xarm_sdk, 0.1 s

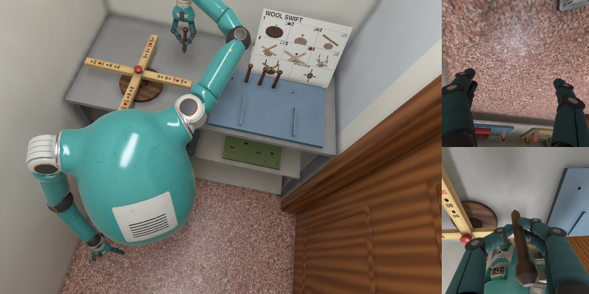R 485 -319 1004, -26 9 -96, -45 -89 4, 6, tips 0 -10 144, 12 12 146, -12 14 146. L -166 299 233, -27 -2 -96, -18 -98 7, 126, tips 0 75 145, 12 -74 147, -12 -74 147. Base. Camera -404 -72 1873, 37 -24 -90, -33 -94 11
right.set_servo_cartesian([485.5, -318.8, 1003.8, 177.4, 15.8, -27.5])
right.set_gripper_position(41)
right.move_thumb(0.0, -10.0, 143.8)
right.move_index(11.5, 12.5, 145.8)
right.move_middle(-11.5, 13.9, 146.0)
left.set_servo_cartesian([-166.0, 298.9, 233.4, 176.0, 15.0, -11.3])
left.set_gripper_position(850)
left.move_thumb(0.0, 75.1, 145.5)
left.move_index(11.5, -74.0, 146.6)
left.move_middle(-11.5, -74.0, 146.6)
base.move(0.0, 0.0, 0.0)

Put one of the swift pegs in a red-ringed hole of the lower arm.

right.set_servo_cartesian([503.1, -268.6, 1003.9, 177.1, 15.2, -36.3])
right.set_gripper_position(0)
right.move_thumb(0.0, 2.6, 138.3)
right.move_index(11.5, 1.0, 140.8)
right.move_middle(-11.5, 0.3, 140.4)
left.set_servo_cartesian([-166.0, 299.2, 233.3, 176.0, 14.9, -11.3])
base.move(0.0, -0.1, 0.0)
